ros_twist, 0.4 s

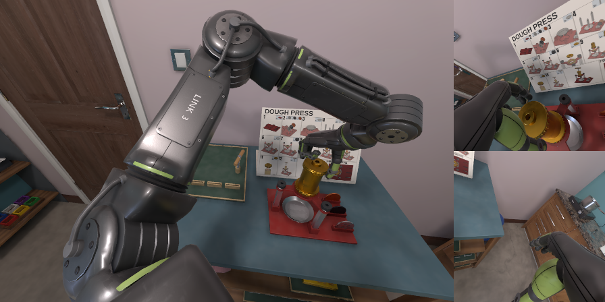R 423 -297 250, 0 0 -100, 100 0 0, 96, tips 15 -12 123, 21 106 124, 4 106 125, -13 107 122, -28 104 102. L 503 186 241, 1 0 -100, -30 -96 0, 75, tips 15 -2 124, 24 -92 126, 7 -92 125, -10 -40 66, -21 -39 60. Base. Head 51 38. Camera 77 65 573, 50 61 -62, 77 -63 0

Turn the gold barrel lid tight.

right_twist: {linear: {x: 0.000, y: 0.001, z: 0.000}, angular: {x: 0.00, y: 0.00, z: 0.00}}
right_gripper: {position: 0.096}
right_thumb: {thumb_x: 0.000, thumb_y: 0.000, thumb_z: 0.000}
right_index: {index_x: 0.000, index_y: 0.000, index_z: 0.000}
right_middle: {middle_x: 0.000, middle_y: 0.000, middle_z: 0.000}
right_ring: {ring_x: 0.000, ring_y: 0.000, ring_z: 0.000}
right_little: {little_x: 0.000, little_y: 0.000, little_z: 0.000}
left_twist: {linear: {x: 0.000, y: -0.001, z: 0.001}, angular: {x: -0.01, y: 0.00, z: 0.61}}
left_gripper: {position: 0.074}
left_thumb: {thumb_x: 0.000, thumb_y: 0.000, thumb_z: 0.000}
left_index: {index_x: 0.000, index_y: 0.000, index_z: 0.000}
left_middle: {middle_x: 0.000, middle_y: 0.000, middle_z: 0.000}
left_ring: {ring_x: 0.000, ring_y: 0.000, ring_z: 0.000}
left_little: {little_x: 0.000, little_y: 0.000, little_z: 0.000}
cmd_vel: {linear: {x: 0.000, y: 0.000}, angular: {z: 0.000}}
head: {pan: 0.00, tilt: 0.00}
